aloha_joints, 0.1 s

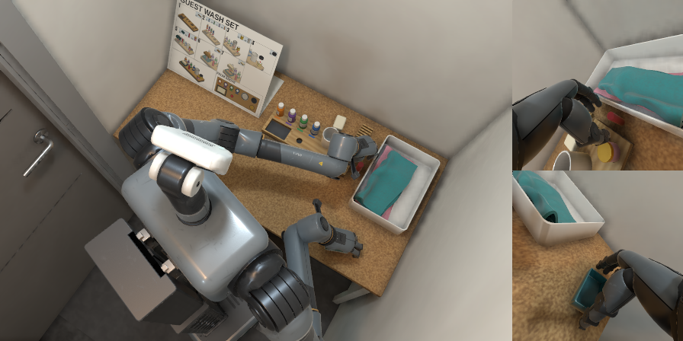R joints -7 35 -52 108 -20 -87 109, 380 -211 37, -1 0 -100, 63 -78 0, 96, tips 16 -10 123, 29 103 124, 6 104 125, -18 103 121. L joints 36 6 -54 67 3 -58 49, 614 -59 104, 2 5 -100, -97 25 -1, 47, tips 16 -15 123, 26 -78 125, 6 -78 124, -15 -79 121. Torso joints 815. Base. Camera -6 -244 1408, 24 27 -93, 76 -66 0
[0.624, 0.106, -0.942, 1.177, 0.047, -1.014, 0.855, 0.49, 0.016, -0.015, 0.123, 0.026, -0.078, 0.125, 0.006, -0.078, 0.124, -0.015, -0.079, 0.121, -0.117, 0.604, -0.904, 1.880, -0.348, -1.517, 1.896, 1.00, 0.016, -0.010, 0.123, 0.029, 0.103, 0.124, 0.006, 0.104, 0.125, -0.018, 0.103, 0.121, 0.815, 0.000, 0.000, 0.000]

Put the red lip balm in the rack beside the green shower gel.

[0.629, 0.048, -0.921, 1.112, -0.030, -1.052, 0.991, 0.49, 0.017, -0.014, 0.123, 0.027, -0.079, 0.125, 0.006, -0.078, 0.124, -0.016, -0.079, 0.121, -0.116, 0.601, -0.906, 1.869, -0.350, -1.509, 1.900, 1.00, 0.016, -0.010, 0.123, 0.028, 0.103, 0.125, 0.006, 0.104, 0.125, -0.018, 0.103, 0.121, 0.815, 0.000, 0.000, 0.000]
